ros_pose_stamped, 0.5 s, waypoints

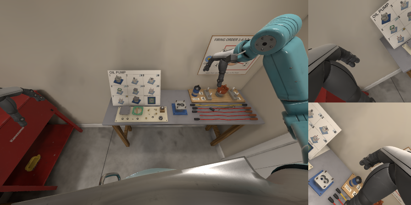R 438 -340 436, 0 0 -100, 100 0 0, 96, tips 15 -12 123, 21 106 124, 4 106 125. L 398 410 401, 0 0 -100, -100 0 0, 96, tips 15 12 123, 21 -106 124, 4 -106 125. Base. Head -10 51. Camera 95 -12 725, 62 -11 -77, -17 -99 0
right_pose: {position: {x: 0.4384, y: -0.3396, z: 0.4363}, orientation: {x: 0.707, y: 0.707, z: 0.000, w: 0.001}}
right_gripper: {position: 0.0960}
right_thumb: {thumb_x: 0.0150, thumb_y: -0.0120, thumb_z: 0.1231}
right_index: {index_x: 0.0212, index_y: 0.1056, index_z: 0.1243}
right_middle: {middle_x: 0.0040, middle_y: 0.1063, middle_z: 0.1253}
left_pose: {position: {x: 0.3979, y: 0.4100, z: 0.4009}, orientation: {x: -0.707, y: 0.707, z: 0.000, w: 0.000}}
left_gripper: {position: 0.0960}
left_thumb: {thumb_x: 0.0152, thumb_y: 0.0120, thumb_z: 0.1231}
left_index: {index_x: 0.0212, index_y: -0.1057, index_z: 0.1242}
left_middle: {middle_x: 0.0041, middle_y: -0.1062, middle_z: 0.1253}
base: {forward: 0.0000, left: 0.0000, turn_left: 0.000}
head: {pan: -0.167, tilt: 0.886}

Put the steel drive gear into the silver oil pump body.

right_pose: {position: {x: 0.4392, y: -0.3402, z: 0.4359}, orientation: {x: 0.707, y: 0.707, z: -0.001, w: 0.000}}
left_pose: {position: {x: 0.3985, y: 0.4096, z: 0.4009}, orientation: {x: -0.707, y: 0.707, z: 0.001, w: 0.000}}
base: {forward: 0.1207, left: 0.0352, turn_left: -0.122}
